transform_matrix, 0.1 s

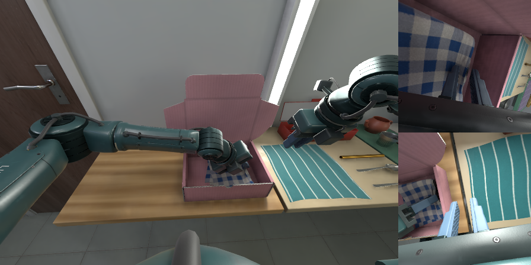R 396 -285 152, 35 5 -93, 1 -100 -5, 20. L 419 -169 32, 26 -59 -77, 0 -79 61, 20. Base. Camera 115 -6 421, 79 -5 -61, -6 -100 0
right matrix: 0.935 0.014 0.355 0.396 -0.004 -0.999 0.052 -0.285 0.355 -0.050 -0.933 0.152; gripper: 0.020
left matrix: 0.967 0.005 0.256 0.419 0.160 -0.791 -0.590 -0.169 0.200 0.612 -0.766 0.032; gripper: 0.020
base: 0.000 0.000 0.000

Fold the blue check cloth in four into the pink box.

right matrix: 0.935 0.013 0.353 0.397 -0.005 -0.999 0.049 -0.287 0.354 -0.047 -0.934 0.152
left matrix: 0.967 0.003 0.256 0.419 0.160 -0.790 -0.591 -0.171 0.201 0.613 -0.765 0.037
